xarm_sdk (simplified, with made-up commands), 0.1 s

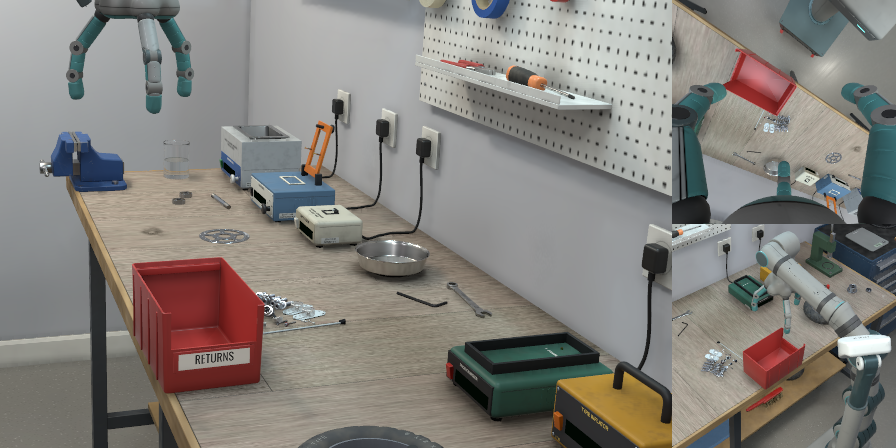R 459 -32 408, 1 -1 -100, -6 100 -1, 167, tips 0 -93 179, 81 47 179, -81 47 179. Camera 212 -1540 636, 34 90 -27, 94 -34 5
arm.set_servo_cartesian([458.8, -32.0, 407.6, -179.7, 0.5, -176.6])
arm.set_gripper_position(768)
arm.move_thumb(0.0, -93.3, 179.0)
arm.move_index(80.7, 46.6, 179.2)
arm.move_middle(-80.6, 46.6, 179.2)

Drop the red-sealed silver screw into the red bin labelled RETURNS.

arm.set_servo_cartesian([482.2, -30.1, 386.4, -179.3, 0.8, -173.1])
arm.set_gripper_position(688)
arm.move_thumb(0.0, -87.3, 179.0)
arm.move_index(70.6, 40.6, 179.2)
arm.move_middle(-70.6, 40.6, 179.2)
